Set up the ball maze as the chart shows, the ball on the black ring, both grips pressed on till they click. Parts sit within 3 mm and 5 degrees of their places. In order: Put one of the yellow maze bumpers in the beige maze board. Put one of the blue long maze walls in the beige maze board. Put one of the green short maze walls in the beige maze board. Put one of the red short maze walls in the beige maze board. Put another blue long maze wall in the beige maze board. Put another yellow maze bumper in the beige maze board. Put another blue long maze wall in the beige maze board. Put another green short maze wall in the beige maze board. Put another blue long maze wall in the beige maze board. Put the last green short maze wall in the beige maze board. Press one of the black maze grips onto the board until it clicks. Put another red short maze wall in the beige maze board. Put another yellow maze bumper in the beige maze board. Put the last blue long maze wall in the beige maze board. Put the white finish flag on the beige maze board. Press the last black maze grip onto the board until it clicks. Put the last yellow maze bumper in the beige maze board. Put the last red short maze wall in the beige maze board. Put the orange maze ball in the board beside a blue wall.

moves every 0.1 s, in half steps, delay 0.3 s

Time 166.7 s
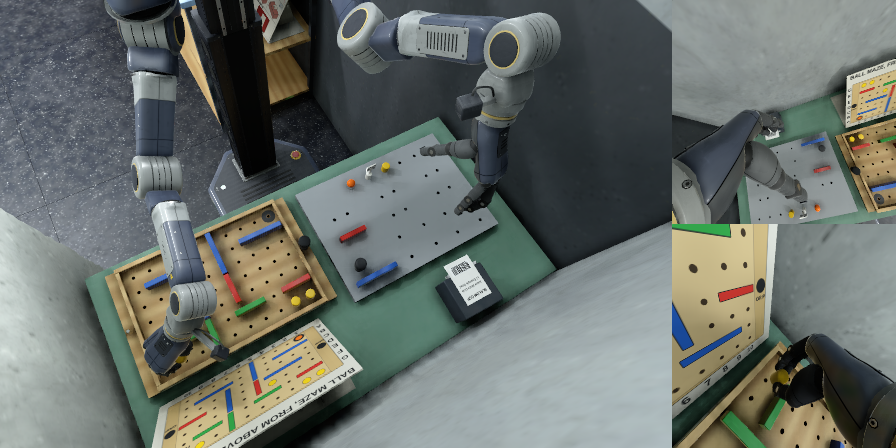C567 R434739258500600501429501429016t514530624i524560625m507561625r490543556l478542551e420693349 L560643327460591510441466573096t515512623i521394624m504394625r487393622l472396602e527630392

R501500503
hold
hold
hold
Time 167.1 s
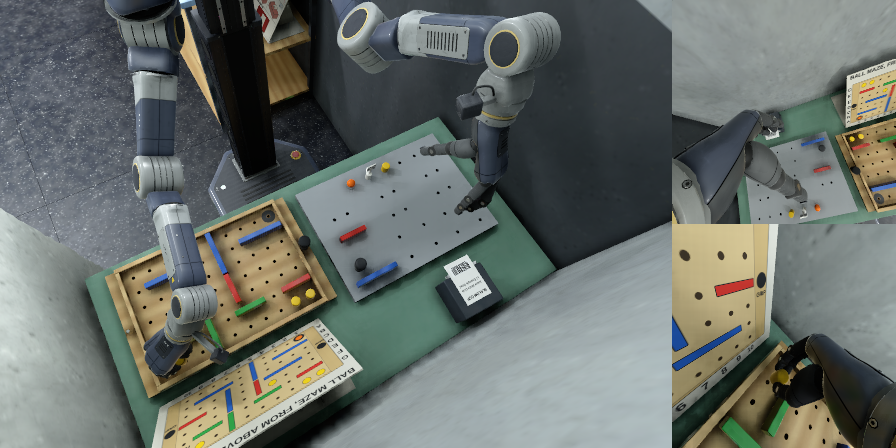C567 R433741257500600500429500429016t514530624i524560625m507561625r490543556l478542551e420694350 L560643327460591510441466573096t515512623i521394624m504394625r487393622l472396602e527630392

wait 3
R503496508
hold
hold
Rt503513497
